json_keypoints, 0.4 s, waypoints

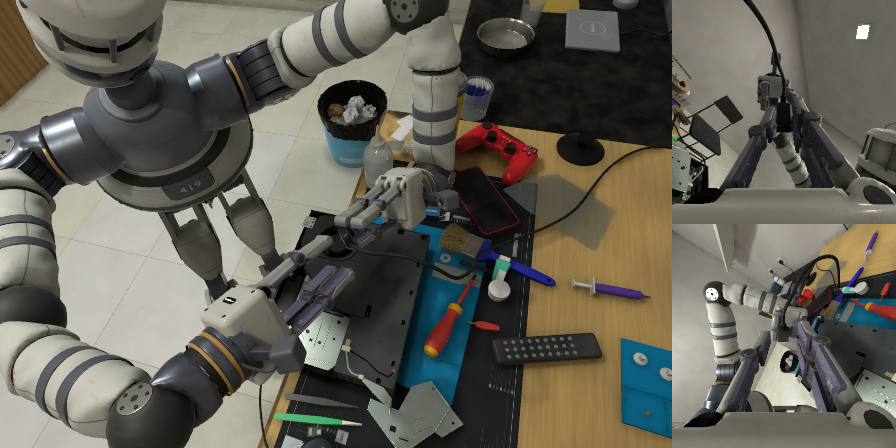R 456 132 1019, -41 88 -25, 56 3 -83, 34. L 418 196 993, 38 -82 42, -53 18 83, 20. Camera 687 77 1440, -54 18 -82, 45 89 -10
{"right": {"points": [505.3, 27.3, 1048.9, 440.5, 131.6, 1041.5, 471.0, 133.3, 996.8]}, "left": {"points": [372.0, 294.5, 943.0, 407.5, 199.1, 1009.5, 428.5, 192.1, 976.5]}}

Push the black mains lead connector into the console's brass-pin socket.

{"right": {"points": [503.8, 39.3, 1041.2, 436.6, 142.3, 1038.7, 466.6, 146.5, 993.7]}, "left": {"points": [372.0, 294.2, 944.1, 413.4, 196.9, 1002.0, 424.1, 193.5, 984.8]}}
